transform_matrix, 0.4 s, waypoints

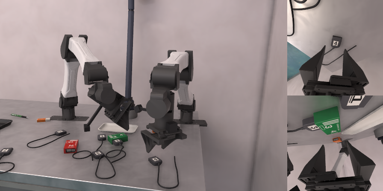R 302 16 64, -41 64 -65, -85 -53 1, 68. L 479 151 57, 1 0 -100, -56 83 -1, 56. Camera 1211 153 411, -97 -6 -24, -6 100 1
right matrix: 0.332 -0.849 -0.411 0.302 -0.554 -0.528 0.644 0.016 -0.763 0.014 -0.646 0.064; gripper: 0.068
left matrix: -0.832 -0.555 0.009 0.479 -0.555 0.832 -0.001 0.151 -0.007 -0.006 -1.000 0.057; gripper: 0.056

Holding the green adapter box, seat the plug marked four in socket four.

right matrix: 0.354 -0.839 -0.413 0.302 -0.532 -0.544 0.649 0.016 -0.769 -0.010 -0.639 0.061
